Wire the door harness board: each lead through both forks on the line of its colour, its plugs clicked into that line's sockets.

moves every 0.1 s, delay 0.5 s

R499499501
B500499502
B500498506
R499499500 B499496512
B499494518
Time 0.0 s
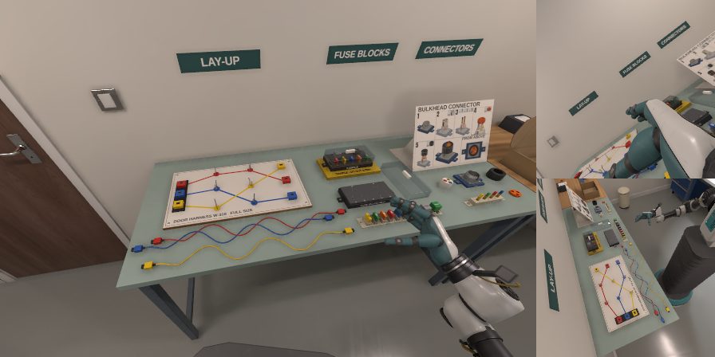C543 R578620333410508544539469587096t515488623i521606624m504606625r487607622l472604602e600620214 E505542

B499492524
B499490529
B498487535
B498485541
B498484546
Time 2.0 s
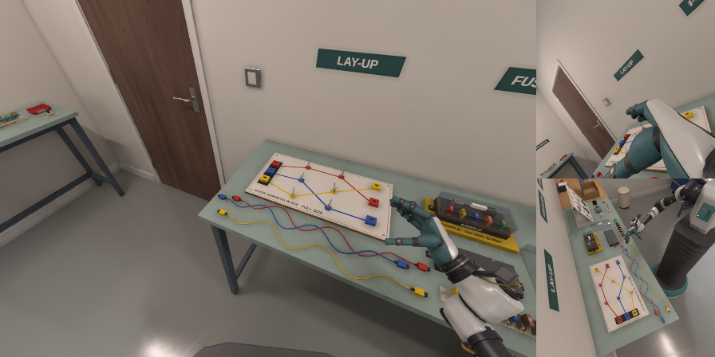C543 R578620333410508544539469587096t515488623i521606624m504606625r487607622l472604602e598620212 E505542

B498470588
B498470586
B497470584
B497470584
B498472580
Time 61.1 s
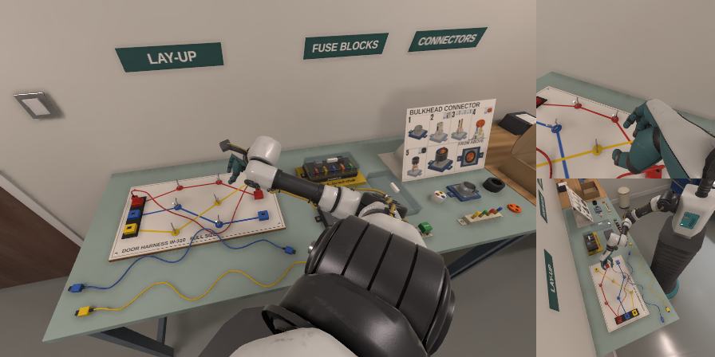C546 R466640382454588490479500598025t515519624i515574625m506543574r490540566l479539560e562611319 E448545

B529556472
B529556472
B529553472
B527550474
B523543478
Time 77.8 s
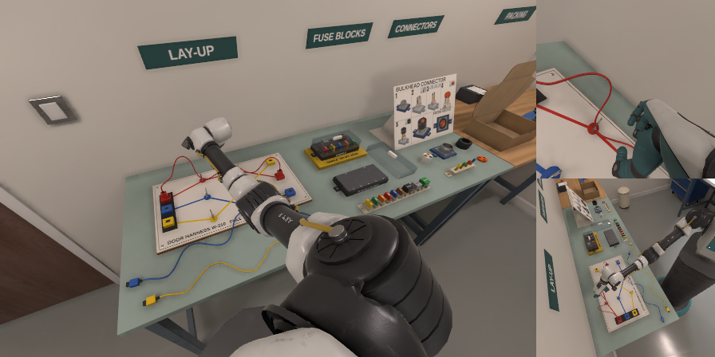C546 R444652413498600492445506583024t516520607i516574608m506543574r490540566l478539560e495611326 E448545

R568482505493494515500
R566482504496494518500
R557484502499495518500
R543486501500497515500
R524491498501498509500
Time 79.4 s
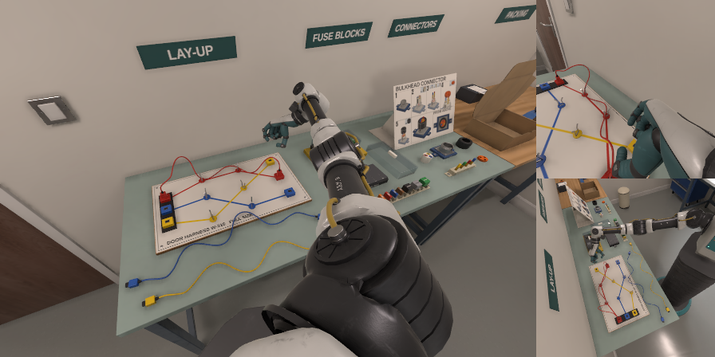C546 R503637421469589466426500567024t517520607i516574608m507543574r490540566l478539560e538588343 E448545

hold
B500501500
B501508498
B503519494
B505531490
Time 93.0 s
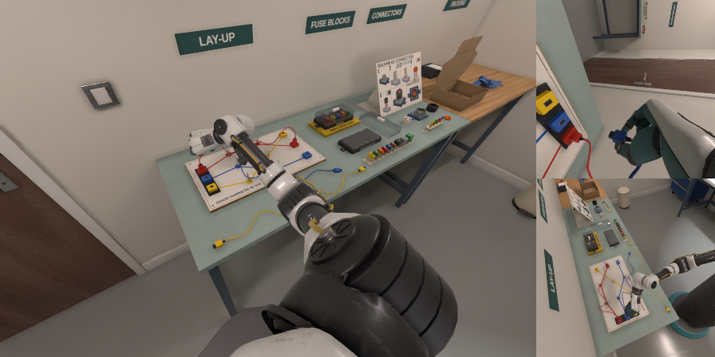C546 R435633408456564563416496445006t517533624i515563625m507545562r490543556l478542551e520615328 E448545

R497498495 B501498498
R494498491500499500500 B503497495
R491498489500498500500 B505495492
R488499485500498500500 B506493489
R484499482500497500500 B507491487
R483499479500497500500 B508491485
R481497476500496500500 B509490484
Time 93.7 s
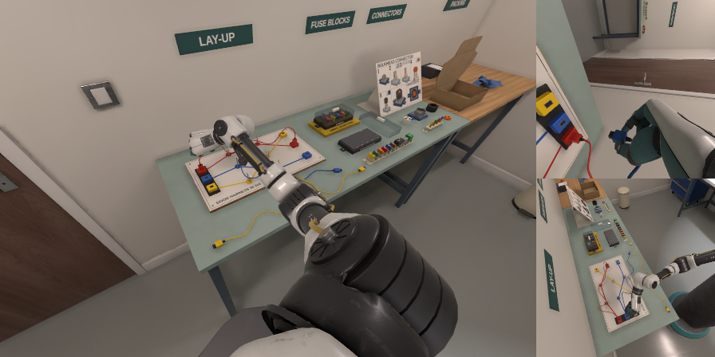C546 R435632407456564563416496445006t517533624i515563625m507545562r490543556l478542551e521615328 E448545

R480498473500496500500 B510489483
R480498473500496500500 B510488482
R480499472500496500500t499513496 B510488481
R481498472500496500500 B510488481
R482498472500496500500 B510488482
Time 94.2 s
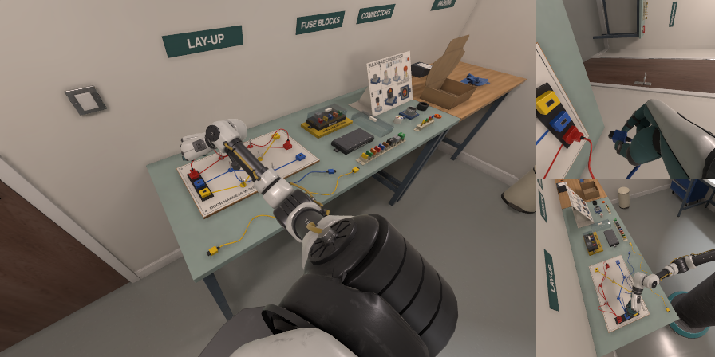C546 R429633400453564561419496442006t517533624i515563625m507545562r490543556l478542551e517618325 E448545

R483497474500497500500 B510489483
R484498475500497500500 B509490485
R485498477500497500500 B508491486
R488498480500497500500 B507492488
R491497484 B506494490
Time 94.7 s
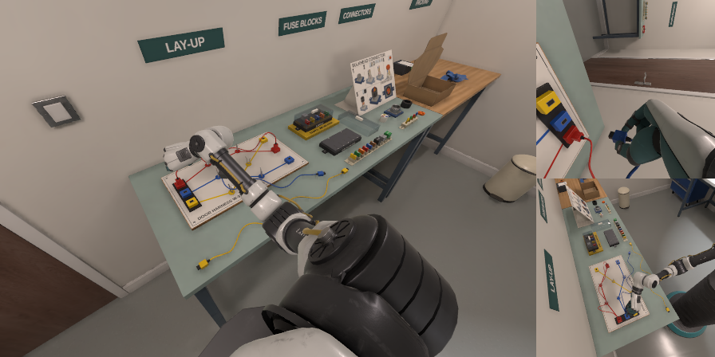C546 R419633387449564558423496436006t516533624i515562625m507545562r490543556l478542551e510623319 E448545

R494498487500499500500 B504496493
R496498491500499500500 B502497496
hold
hold
R500498499
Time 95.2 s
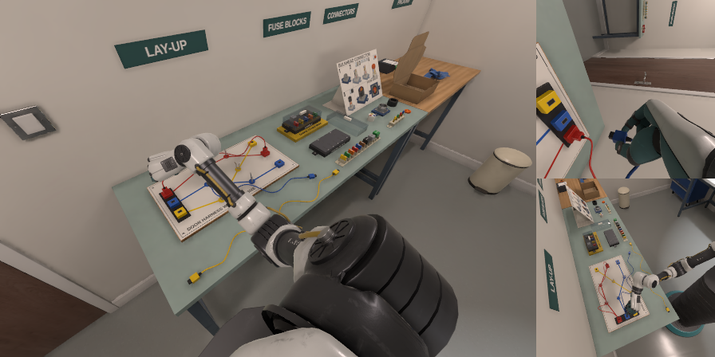C546 R411632375446564555426496432006t516533624i515562625m507545562r490543556l478542551e504626312 E448545

hold
hold
hold
hold
R498504497
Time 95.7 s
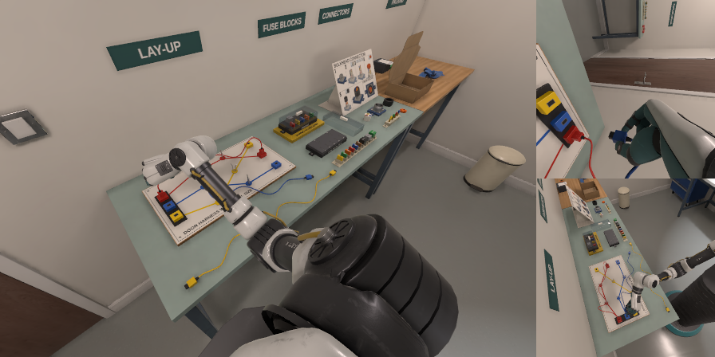C546 R409632372446564554427496431006t516533624i515562625m507545562r490543556l478542551e502627310 E448545

R496512496
R497523496
R499531497
R500537498
R501536499
R501529499
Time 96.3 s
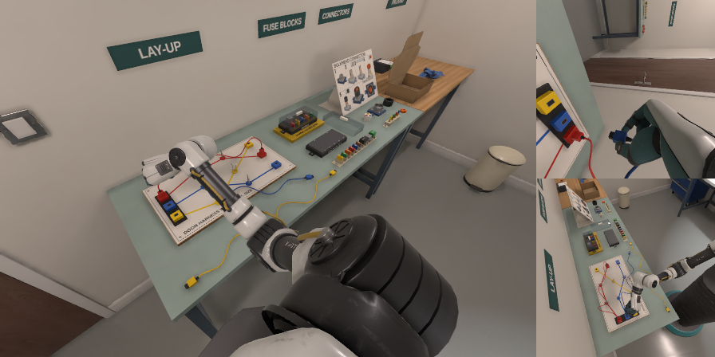C546 R409633372446564554427496431006t516533624i515562625m507545562r490543556l478542551e502627310 E448545

R500521498
R500510498
hold
hold
hold
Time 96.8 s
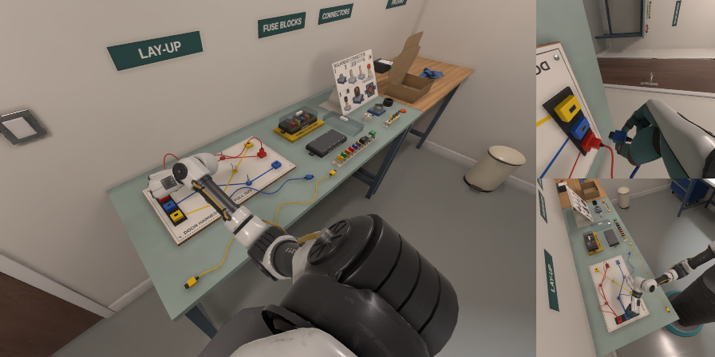C546 R408649372446564554427496431006t516533624i515562625m507545562r490543556l478542551e503630306 E448545

R500505498500501499500
R499513498499502498500
R499515497t501513496i502485495
R500511498
R501508499499501501500
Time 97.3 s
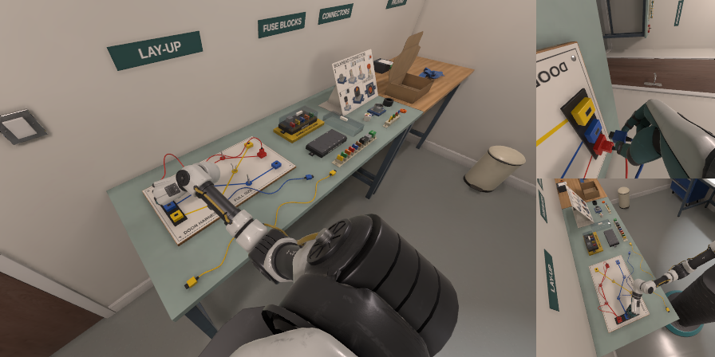C546 R408655372446564554427496431006t516533624i515562625m507545562r490543556l478542551e503631305 E448545

R501507499498501501500
R501505500498500501500
R501502500499500501500
R501502499499504501500t502516495i503482494
R500502498500508501500t503519494i504479492
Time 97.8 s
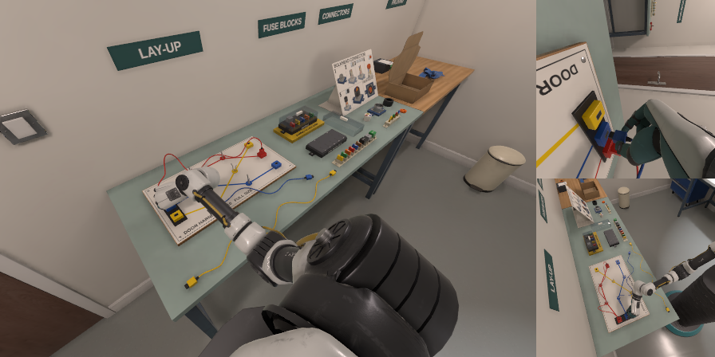C546 R408661371448566554426496433006t516533624i515562625m507545562r490543556l478542551e502631304 E448545

R499502497500511500500t503522492i504477490
R499502498500511500500t504525490i505474488
R500502498499508500500t504528488i505472487
R501502499499503500500t505530487i506472487
R501503499499497500500
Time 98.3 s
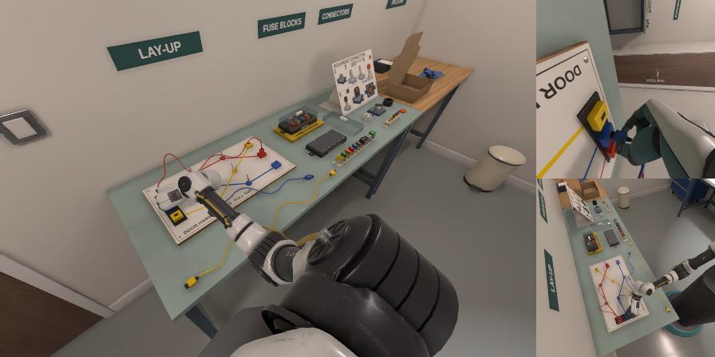C546 R408663372448566554424493436005t516533624i515562625m507545562r490543556l478542551e503631304 E448545

R502503500500493500500
hold
hold
R500503499499499499500
hold
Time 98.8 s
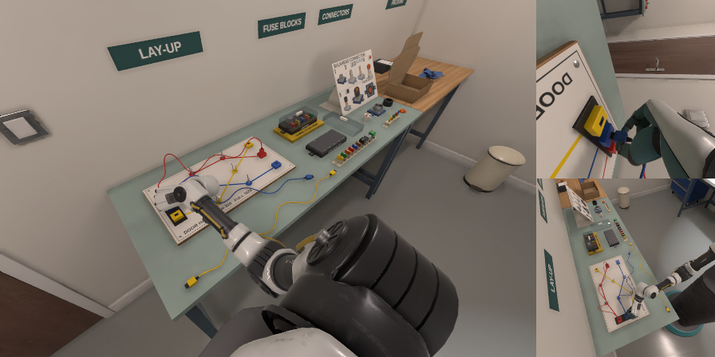C546 R408663372454566560417492445005t515533624i515561625m507545562r490543556l478542551e502634299 E448545

hold
hold
R501506499499502500500
R501509499498503501500
R501510498498502501500
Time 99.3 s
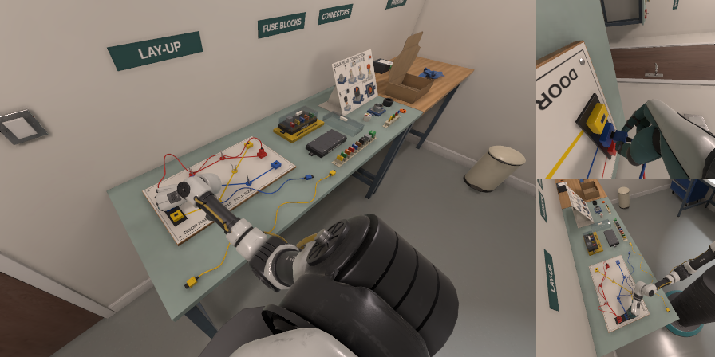C546 R408663372450566557421491440005t515533624i515561625m507545562r490543556l478542551e503633302 E448545

hold
R501507499
hold
Rt508529487
R500504499501497497500t508524490i505476490
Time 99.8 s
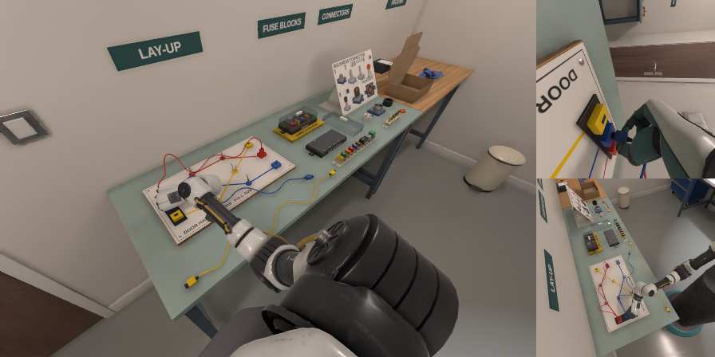C546 R408663372450565557419489442005t514533624i515561625m507545562r490543556l478542551e503633302 E448545

R499500499504491494500t507521492i503480492
R499498499504489493500t506518494i503482494
R499498499503493495500t505517495i503484495
R499498499498498496500t503515495i502486495
R499498498493500493500t502514496
R499497499489500490500i502487496
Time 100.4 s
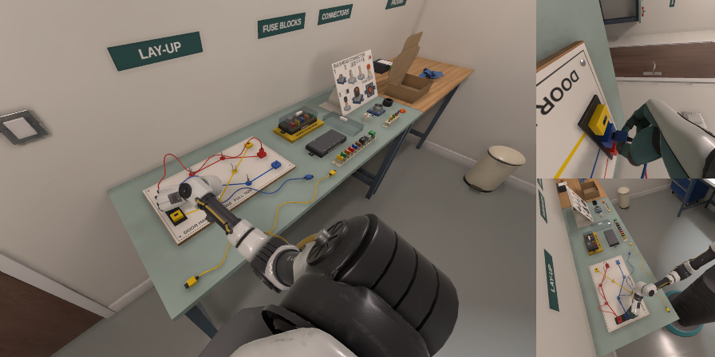C546 R408664372449565557420489441005t514533624i515562625m507545562r490543556l478542551e503633302 E448545

R498497500488500489500t502509498i501492498
R498498501488500489500t500506498i500496499m500500501r500500501l500500501
R498498500488500488500m500500502
R498497500487500488500t501507498i501494498r500499502l500500502
R498497501487500489500t501506499i500494499m500500502
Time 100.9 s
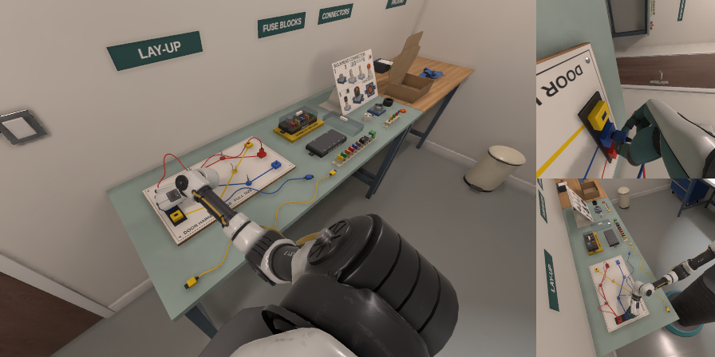C546 R408663372450570552426497433006t517532624i515562625m507545562r490543556l478542551e500630305 E448545

R498497501488500489500i501494499l501499501
R499497501488500489500m500500502r500500501l501499501
R499497500491500491500t501505499
R500498499495500495500t500507498
hold
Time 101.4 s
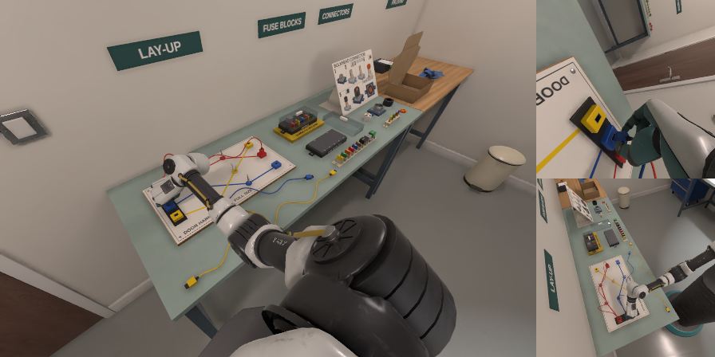C546 R408663372466587535425497434007t516532624i515563625m507545564r490543557l478542552e490621312 E448545

hold
Rt500508498i501492498
Rt501511497i502489497
Rt502520493i503480493
Rt502520493m500500499r500500499l500501499
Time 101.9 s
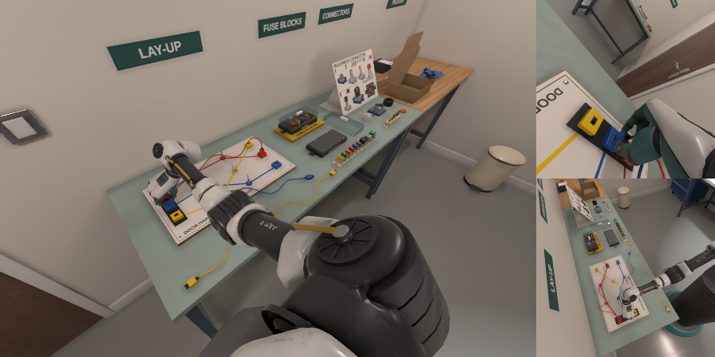C546 R408663372480596519425498434007t516532625i515563626m507544566r490542559l479541553e481609318 E448545

Rt502517494i503482494m500500498r500501498l500501498
hold
Rr499501498
Rm500501499
hold
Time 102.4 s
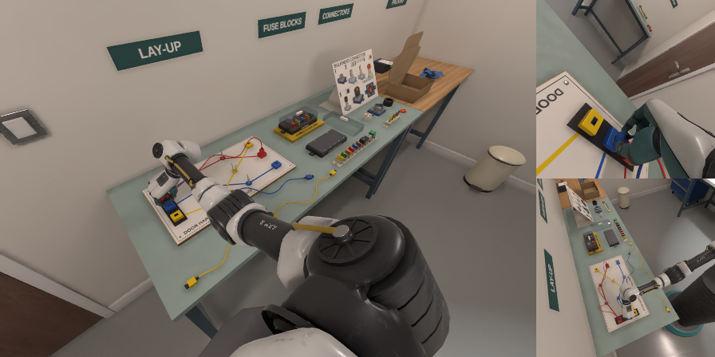C546 R408663372480596519425498434005t515533624i515563626m507544566r490542559l479541553e481609318 E448545

hold
hold
hold
hold
R501501498
R501504499
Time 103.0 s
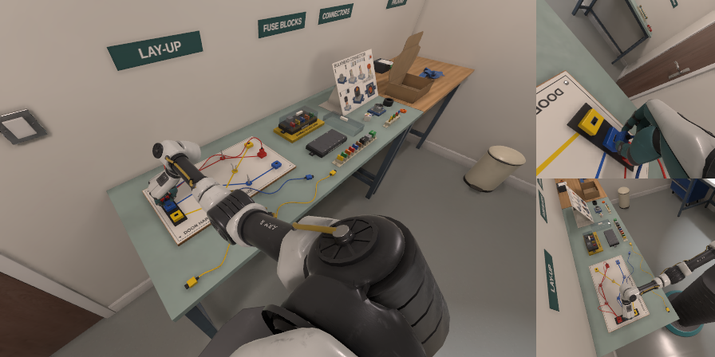C546 R408663372480596519425498434005t515533624i515563626m507545563r490543556l478542551e481609318 E448545

R502508499t502519494i503481493
R503510499t502522492i504477491
R504513498t503526490i505474489
R504515498t504529488i506471487
Rt505532486i506468485
R503514499t506535483i507466482
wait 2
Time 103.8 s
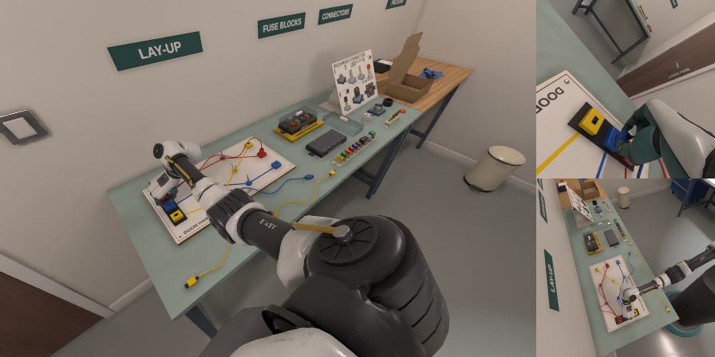C546 R407664373479596520425497434005t514534624i515563625m507546563r489543556l478542551e480609319 E448545

Ri507465483
hold
R502513499
R501513500
R500512500
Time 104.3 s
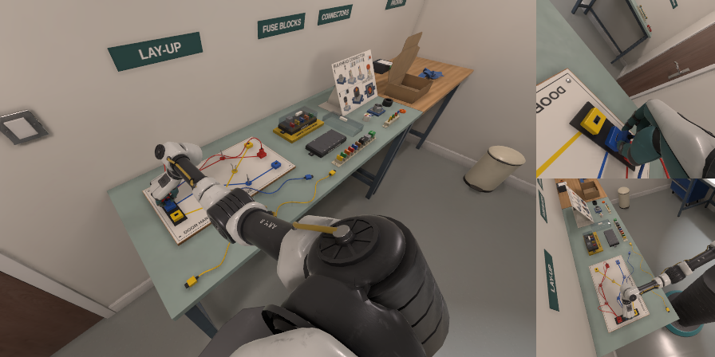C546 R407665373479596520425497434004t513535623i515563625m507546563r489543556l478542551e480609320 E448545

R500512501
hold
hold
R501509499
R502509498
R503509497
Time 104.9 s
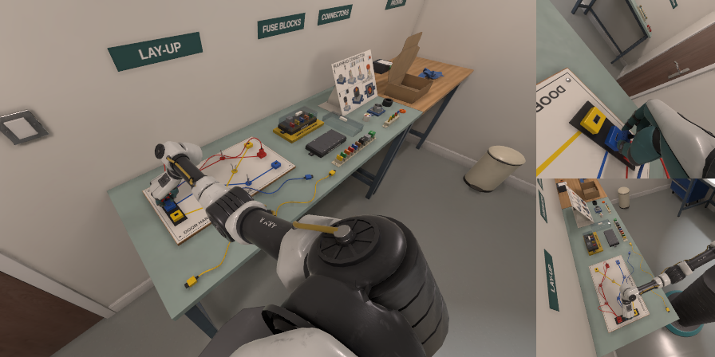C546 R407665373479596520425497434004t513536623i515563625m507546563r489543556l478542551e479608320 E448545

R504509497
R504509496
R504509496
hold
hold
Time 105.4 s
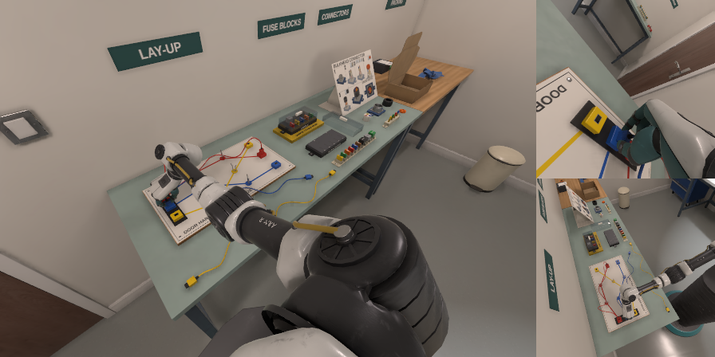C546 R407665373479596520425497434004t514535623i515563625m507546563r489543556l478542551e479608320 E448545

R503509497
R502509498
R502509499
hold
hold
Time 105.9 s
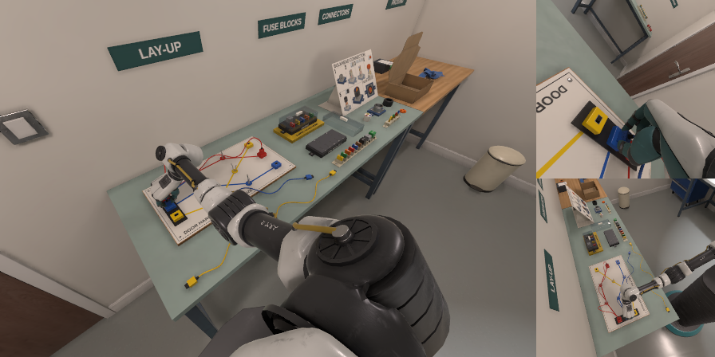C546 R408665372479596520425497434004t513535623i515563625m507546563r489543556l478542551e481610318 E448545

R502505498
R501501498
R500498499
R500495499
R500494498
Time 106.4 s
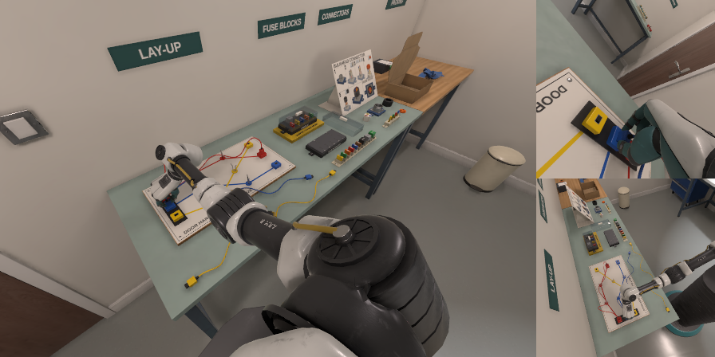C546 R408666373479596520425497434004t513535623i515563625m507546563r489543556l478542551e480609319 E448545

hold
hold
R501495498
R502495498t504523490i505474489m499500502r500499501l500500501
R503495496501500501500t502502498i501494497m499498506r500499503l501498503
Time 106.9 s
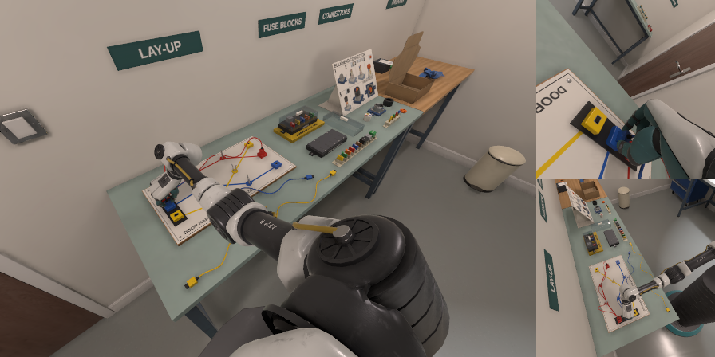C546 R408665372480596519425497434004t514535624i515563625m507546563r489543556l478542551e481609318 E448545

R506494494502500502500t501487501i500509500m500499507r500498508l501498507
R511490489504500504500t501485501i500511500m500499505r500498508
R515489485506500506500t501485501i500512501m500500503
R516486483508500509500t500494500i500505500m500500502l500500502
R516476483510500511500i500501500m500500504r500500501
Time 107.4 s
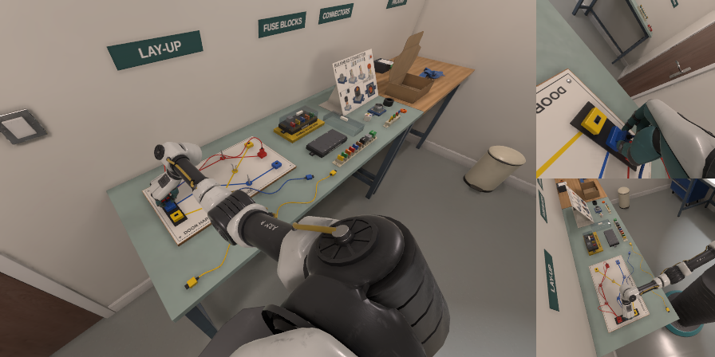C546 R409665371480596519425497434005t514534624i515563625m506545564r490543557l478541552e482610317 E448545

R516466484511500512500t500501500i500498500
R513465485510499510500
R510472489508499507500
R504484493504500504500
hold
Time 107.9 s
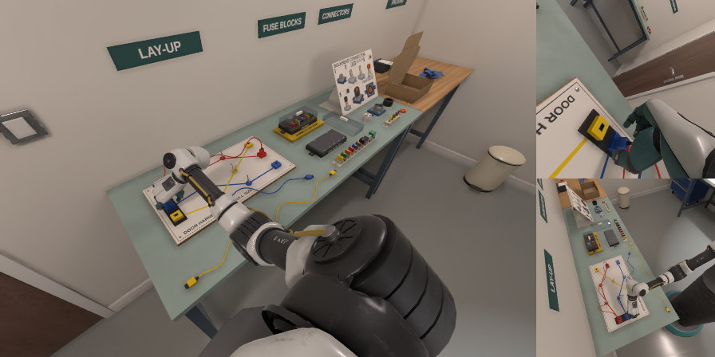C546 R414659367470591528425496434026t515519624i515576625m506544571r490540565l479539559e492622312 E448545

R500498499
hold
hold
hold
B499500500
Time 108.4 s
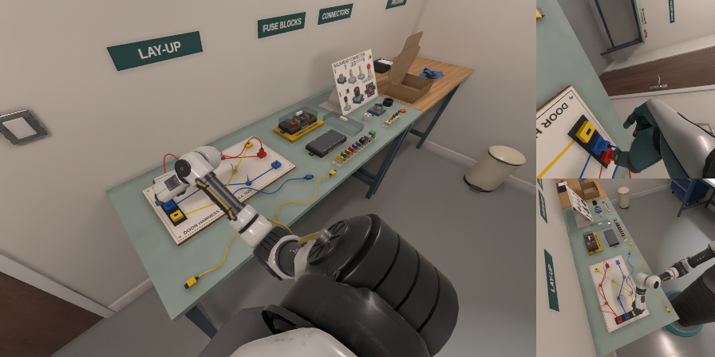C546 R418647362459582540426495433024t515519624i515574626m506544574r490540566l478539559e505630307 E448545

B493497500
B482492500
B472487501
B469485501
R504497498 B473487500
B483492500
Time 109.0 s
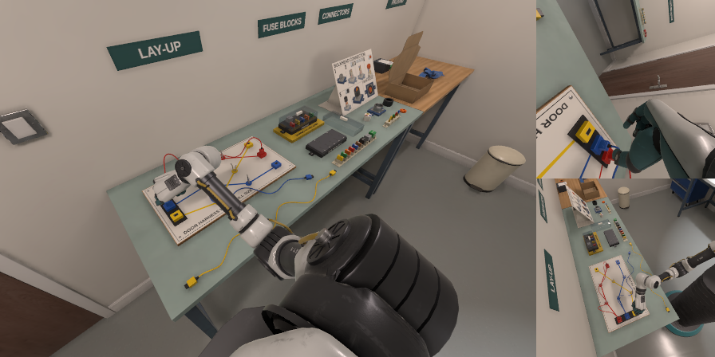C546 R418647362459582539426495433024t515519624i515574626m506544574r490540566l478539559e506630307 E448545

hold
hold
hold
hold
hold
